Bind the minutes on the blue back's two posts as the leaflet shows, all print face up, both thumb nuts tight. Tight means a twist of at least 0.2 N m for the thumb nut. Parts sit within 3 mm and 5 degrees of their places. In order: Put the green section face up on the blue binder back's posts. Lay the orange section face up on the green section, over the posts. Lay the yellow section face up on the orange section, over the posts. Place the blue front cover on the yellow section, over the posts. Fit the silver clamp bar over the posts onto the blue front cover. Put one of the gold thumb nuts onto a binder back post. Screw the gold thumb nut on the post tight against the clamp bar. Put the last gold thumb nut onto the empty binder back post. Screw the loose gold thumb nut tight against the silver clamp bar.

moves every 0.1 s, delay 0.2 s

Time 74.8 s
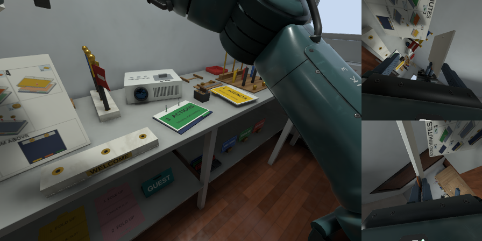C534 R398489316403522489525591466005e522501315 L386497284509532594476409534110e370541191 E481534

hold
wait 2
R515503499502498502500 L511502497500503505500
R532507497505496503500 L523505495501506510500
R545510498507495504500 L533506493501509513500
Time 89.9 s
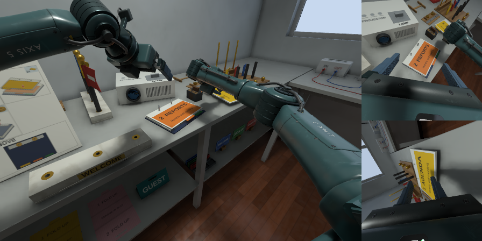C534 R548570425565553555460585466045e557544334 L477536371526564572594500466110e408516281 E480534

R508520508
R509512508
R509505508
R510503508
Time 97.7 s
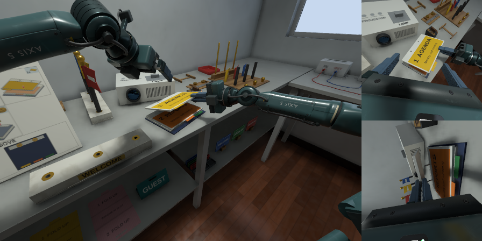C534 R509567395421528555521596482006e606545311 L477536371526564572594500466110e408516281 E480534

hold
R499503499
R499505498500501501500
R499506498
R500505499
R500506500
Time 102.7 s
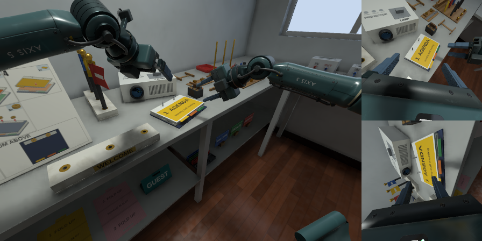C534 R517559388433557548546582466050e607536308 L477536371526564572594500466110e407516281 E480534

B489531486
B488533486
B487534485
B487536485
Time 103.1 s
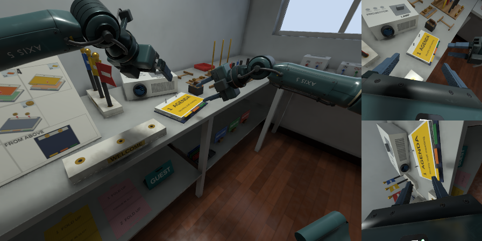C534 R517559388433557548546582466050e606536308 L477536371526564572594500466110e407516280 E480534

B487537484
B487537484
B486538483
B486539483
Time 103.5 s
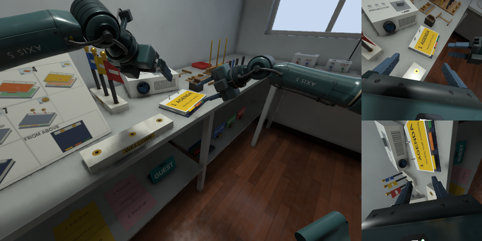C534 R517559388433557548546582466050e608536309 L477536371526564572594500466110e408516281 E480534

B486540483
B486539483
B486539483
B485539483
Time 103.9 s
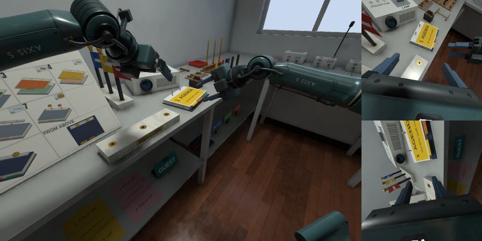C534 R517559388433557548546582467050e607536309 L477536371526564572594500466110e408516281 E480534

B486539483
R500500500 B486538483
B487538484
B487537484
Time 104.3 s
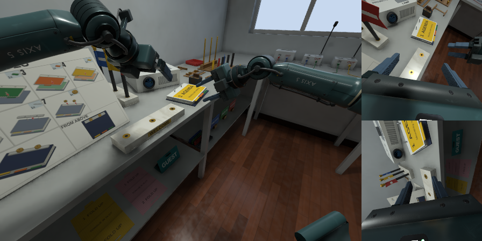C534 R517559388433557548546582467050e606536307 L477536371526564572594500466110e407516280 E480534

B487536484
B487534485
B488532487
B489530487
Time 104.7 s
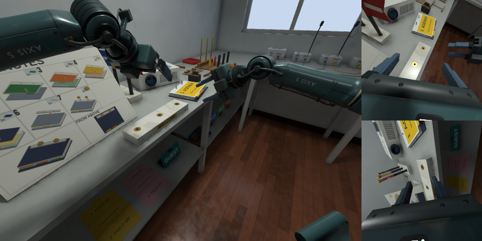C534 R517559388433557548546582467050e607536308 L477536371526564572594500466110e407516281 E480534

B490528488
B490526488
B491524489
B492522490
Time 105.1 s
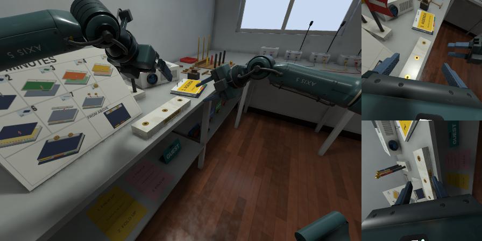C534 R517559388433557548546582467050e607536309 L477536371526564572594500466110e408516281 E480534

B493520492
B494518493
B494515493
B495512494
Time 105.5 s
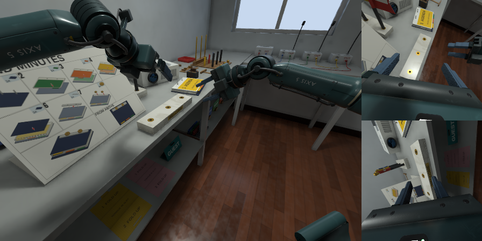C534 R517559388433557548546582467050e607536309 L477536371526564572594500466110e408516281 E480534

B496509496
B498507497
B499504498
hold
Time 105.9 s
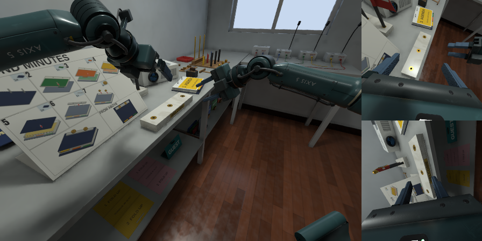C534 R517559388433557548546582467050e607536310 L477536371526564572594500466110e408516281 E480534

hold
hold
hold
E503500
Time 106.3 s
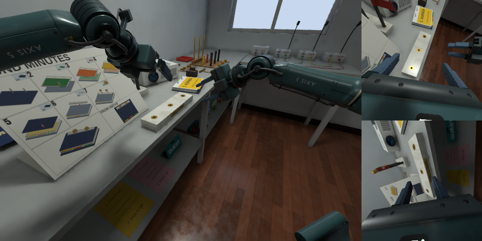C534 R517559388433557548546582466050e607536309 L477536371526564572594500466110e408516281 E480534

E520500
E550500
E584500
E612500
E627500
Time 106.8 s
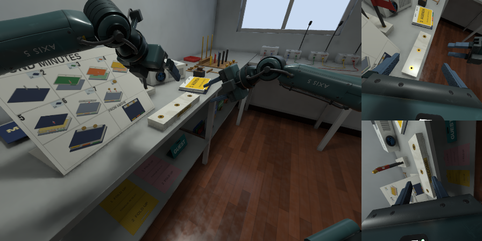C534 R536559385440557556542582461050e616536296 L494536373535564569589500455110e415516292 E487534

E626500
E609500
E578500
hold
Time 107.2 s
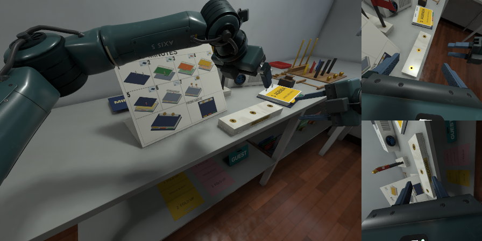C534 R608559345476557579517582445050e632536228 L566536356565564542554500416110e456516326 E517534

hold
hold
hold
hold
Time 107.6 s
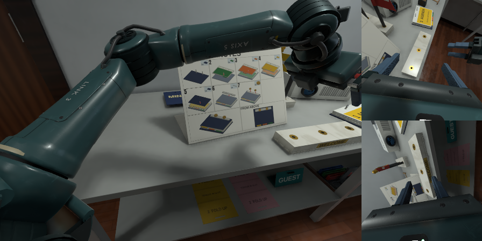C534 R628559321492557582505582443050e628536201 L589536340572564528536500407110e476516333 E529534

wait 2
R492494503501499501490 L482499501495496499460
R484487507502498501500 L462497502490493499460
R478482510503497501500 L450495503488491499460
R476481510503496502500 L448496502487489499460
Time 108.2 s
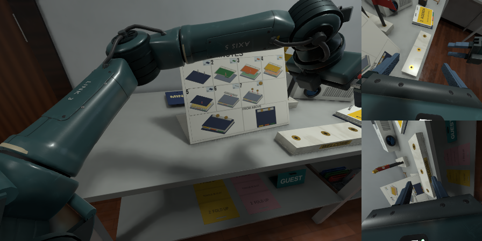C534 R626558321491556582505583444041e628535202 L584536340571565527540495408105e469516335 E529534

R476481510503496503500 L447496502486489498460
R476480511504496502500 L446495503485489498460
R475480511504496502500 L445496503485489499460
R476480510503496502500 L446496502486490499460e452504496
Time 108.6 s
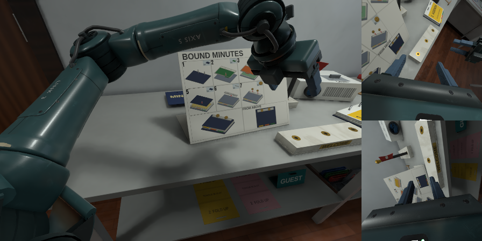C534 R616549326485552584505585448040e628533206 L561533341569568525553476419069e449518338 E529534

R476480510504496502500 L446496502485490499468
R475480511504496502500 L445495502485489499500
R475481511503497503500 L445496502485489499500
R475480510503497503500 L446496502486489499500
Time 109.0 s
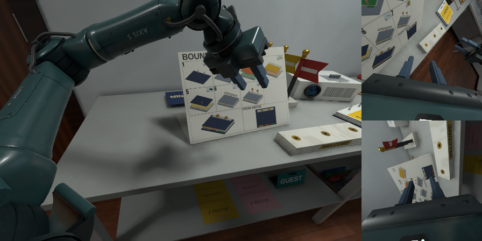C534 R605541330479547586506588453040e628531211 L538532342568571520564458436033e428521335 E529534

R476480510504496502500e497489513 L446497504486490498500
R476480510504496502500e497490513 L446497506485491497500
R476480510503496502500 L449501510486493496500
R476481510503496502500 L451505514488495495500
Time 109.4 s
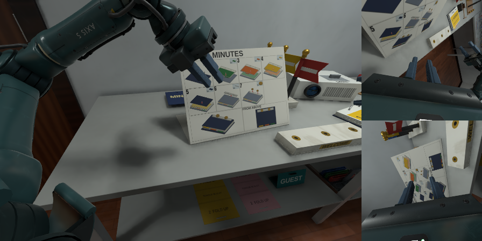C534 R595532335472541587505591458040e627527217 L514530344567572515571444457023e408527327 E529534

R476481511504496502500 L454509520489498493500
R476480510504497503500 L457511525490501491500
R476480510503497503500 L462514529491502490500
R475480510504496502500 L464516531492502490500
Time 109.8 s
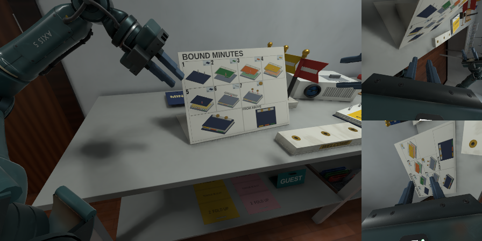C534 R584523340466536587504593463040e625524224 L493533351573568506566430473023e394536316 E529534

R476480510504496502500 L469518535493500490500
R477480510503496502500 L475519539494498491500
R476480510503496502500 L482521544495494493500
R476481510504497502500 L490523547495491495500
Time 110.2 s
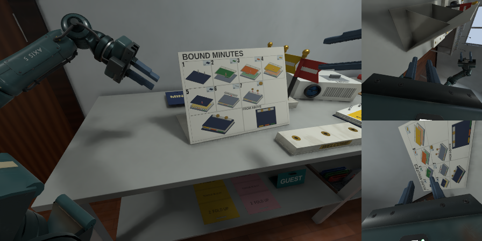C534 R574516343461531587503595468040e623522229 L479539363582557498556419480023e390539312 E529534

R477481510504497503500 L497524548496488497500
R476480510503496503500e495498509 L501524550496486499500e514500516
R476480510503496502500e489490516 L503525551497485499500e517499517
R476480510504496502500 L505522549497485499500
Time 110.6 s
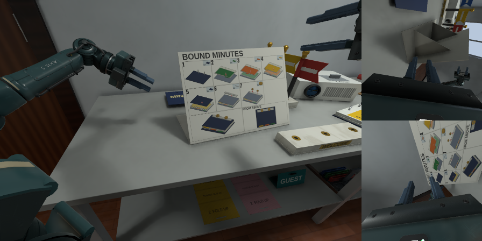C534 R562506348454524586500596473040e619518239 L473551386587550506550414495023e395541318 E529534

R476480509504496502500 L505522545497485500500
R478482510503497502500 L504519540497487500500
R478482509503497502500 L503515534498489500500
R479483508503497502500 L503513527498491500500
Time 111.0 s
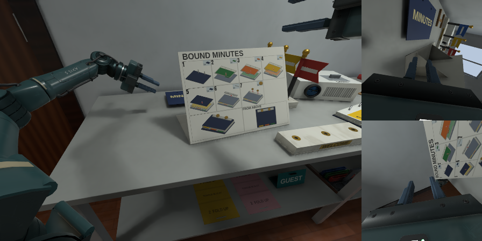C534 R552497353449518584499598478040e613514246 L475560407584550522549413510023e403542325 E529534

R481484507503497502500 L502508518499494500500
R483486506503497502500 L501505511500496500500
R487490505502498501500
R490492504501499501500
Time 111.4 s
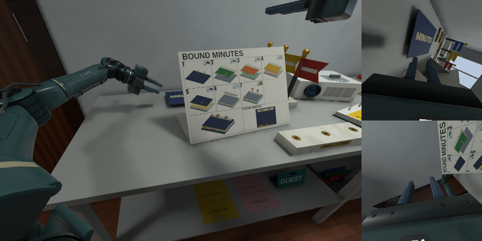C534 R543490356444513582497598482040e608512252 L475565417581550530547413517023e408543329 E529534

R492493503501499501500 L500500500
R495495502
R497497502501499500500
hold
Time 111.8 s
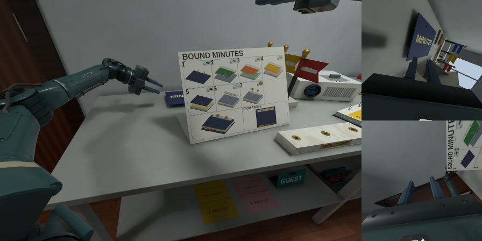C534 R539486358443511581496599484040e606511255 L476566418581550531547413518023e408543329 E529534

hold
hold
L505512504
L509524508
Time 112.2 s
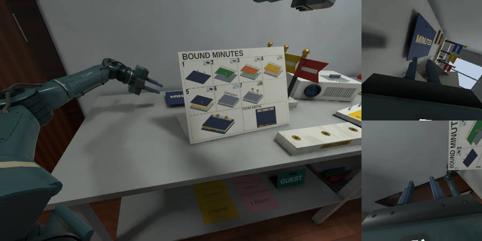C534 R538486358442510581496599485040e606512255 L476566418581550531547413518023e408543329 E529534

L511529509499499500500
L511528509
L511524508
L512519507
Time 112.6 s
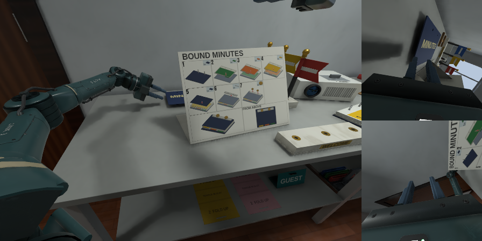C534 R538486358442510581496599485040e606512255 L480577422581550531547413518023e414547332 E529534

L512511506
L512505505
L512504504
L510504504
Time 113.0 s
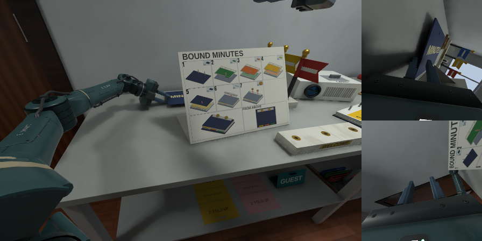C534 R538485358442510581496599485040e606512256 L485582425581550532546413518023e419550335 E529534

L508504503500500500500
hold
hold
L504504500
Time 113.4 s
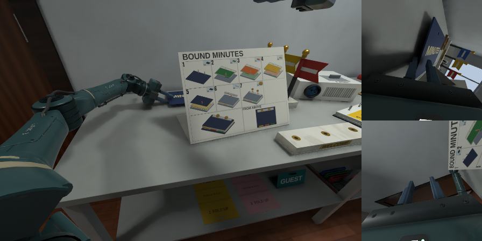C534 R538485358442510581496599485040e606512256 L487582426580550532546413518023e421550336 E529534

hold
L504504500500501500477
hold
hold
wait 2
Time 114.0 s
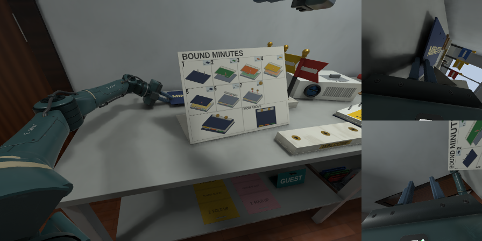C534 R538486358442510581496599485040e606512255 L488583425581550532547413518012e422550336 E529534

hold
hold
L500492501500499498500
L501482501501499496500
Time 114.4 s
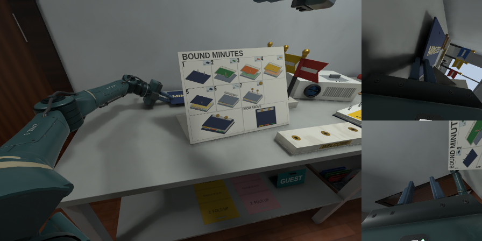C534 R538486358442510581496599485040e606512255 L488583425581549532546413517011e422550336 E529534

L502476501502500495500
L502476501502500494500
L502474501502500493500
L502472501502500493500
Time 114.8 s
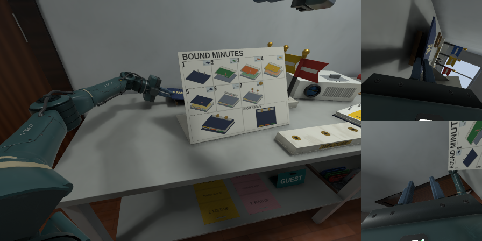C534 R538486358442510581496599485040e606512255 L489573426585541534538409515006e420549335 E529534

L502471501
L501468500501500498500
L500465498500499497500
L499462497499498495500
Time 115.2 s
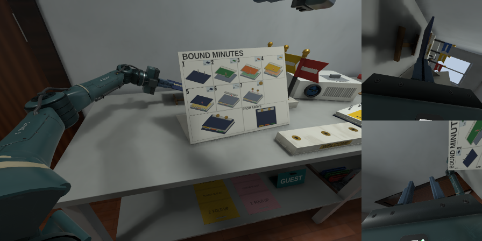C534 R538486358442510581496599485040e606512255 L489560426588534534532406512003e419546335 E529534

Re500500500 L498456496499497493500e491485496
L499451495499497492500
L498448495499497492500
L499449494499497492500
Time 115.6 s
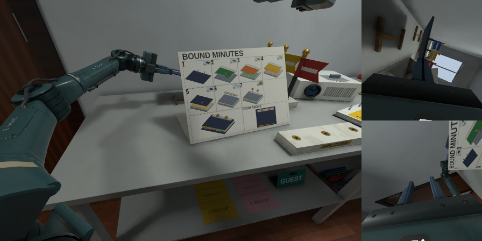C534 R538486358442510581496599485040e606512255 L489542424589527537522404515003e416540333 E529534

L500449490499497492500
R499501500 L501451485500498493500
R496502506 L505455478500499494500
R492504512 L508458472500499495500
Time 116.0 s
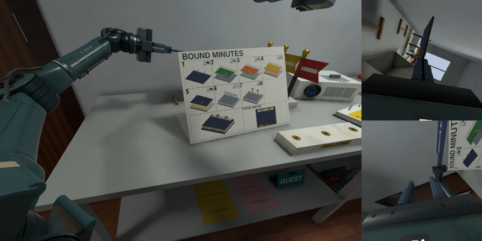C534 R538486358442510581496599485040e606512255 L489519420590517541511402517003e412534331 E529534

R489505515 L510464466500499496500
R488505516 L511469461501500498500
R488505516 L513473458
R490504515 L513477461501501499500
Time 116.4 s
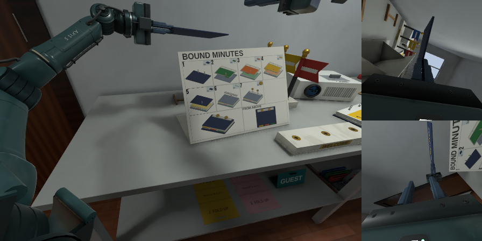C534 R534487364442510581496599485040e602512259 L492505407590513542506402517003e407531328 E529534

R492504513 L511479466501501498500
R493503511 L509483470
R494503508 L508486476501500499500e495493494
R495502506 L506489482
